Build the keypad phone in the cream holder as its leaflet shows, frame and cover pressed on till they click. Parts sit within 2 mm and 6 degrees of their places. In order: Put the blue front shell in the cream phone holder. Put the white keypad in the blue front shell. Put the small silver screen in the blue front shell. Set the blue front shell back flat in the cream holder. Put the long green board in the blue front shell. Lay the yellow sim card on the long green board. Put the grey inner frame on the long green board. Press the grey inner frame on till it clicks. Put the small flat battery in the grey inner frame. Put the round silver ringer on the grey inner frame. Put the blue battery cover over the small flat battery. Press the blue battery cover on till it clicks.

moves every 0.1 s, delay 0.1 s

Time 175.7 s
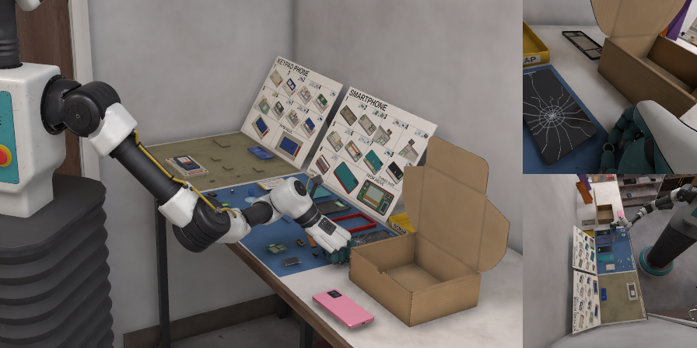C522 R552734698518594528584499446004t517532606i518559607m506543574r490540566l479539559e470680636

Rt501503499i501496499m500500497
Rt500504499m500500497r500500497
Ri501495498m500500497r500500497l501500497
Rt500505498m500500497
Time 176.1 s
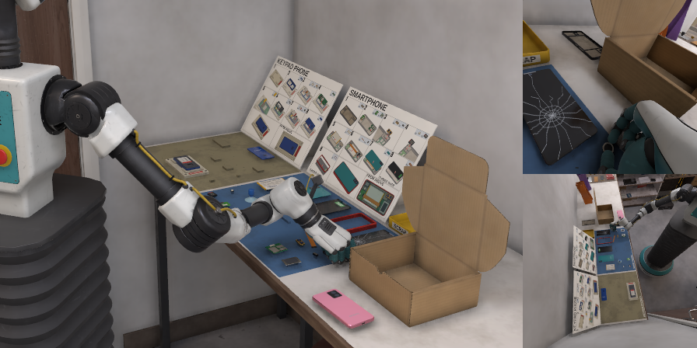C522 R552734698518594528584499446003t518533607i519559608m506544569r490540561l479539555e470680636

Ri500495498m500500497r500500497
R498498499m500500497r500500497l500500498
R497497497m500500497
R496495496
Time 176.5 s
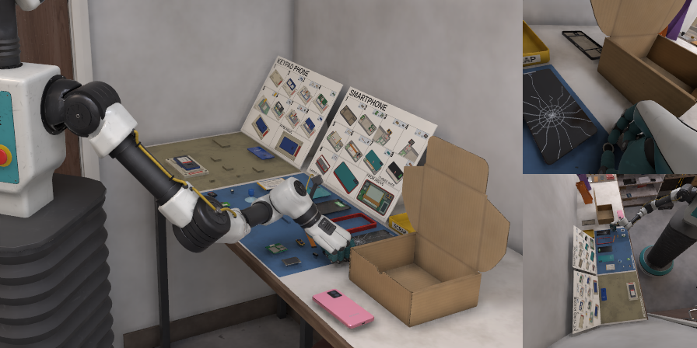C522 R552734698518594528584499447003t518533607i518559608m506544566r491540559l479539553e470679635

R497492497m500500497r499501498l500501499
R497483500
R496471504
R489463510500498500500m500501499r500501499l500501499
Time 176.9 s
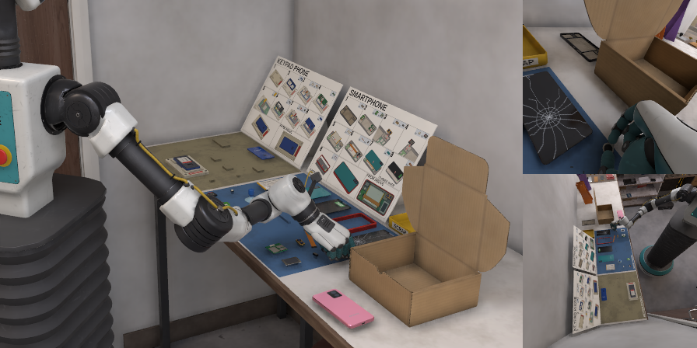C522 R551728698518594528584499446003t518533607i518559608m506544563r490541557l479540552e472676632

R477465516500496500500
R463474522500492500500
R453485526500489500500r500502499l500501499
R446495529500487501500
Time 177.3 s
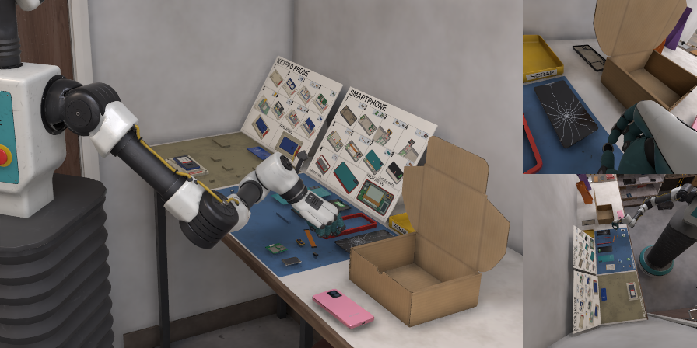C522 R539718705516594529589499455004t518533607i518559608m506545563r490542556l478541551e473675629

R445499530500487501500
R444499530500487500500
R444499530500487500500
R445499529500487500500
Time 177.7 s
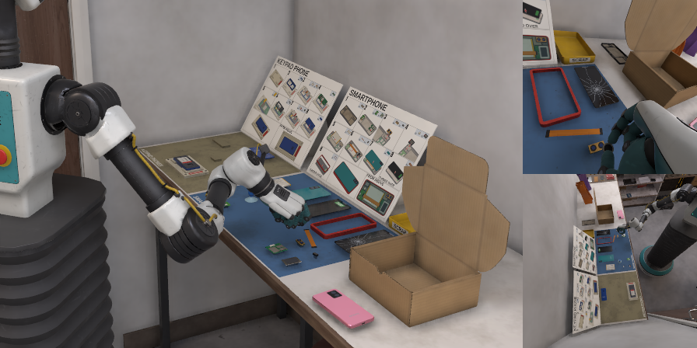C522 R517718716510594531596499471004t518533607i518559608m506545563r490543556l478542551e459688634

R447499529500487500500
R453499525500489500500
R463499520500491501500
R476498513500494501500
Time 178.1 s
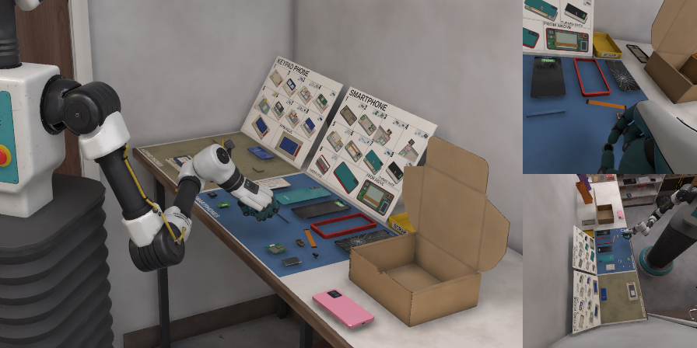C522 R498718726506594532599499485004t518533607i518559608m506545563r490543556l478542551e442698642

R489499506
R496499502501499500500
hold
hold
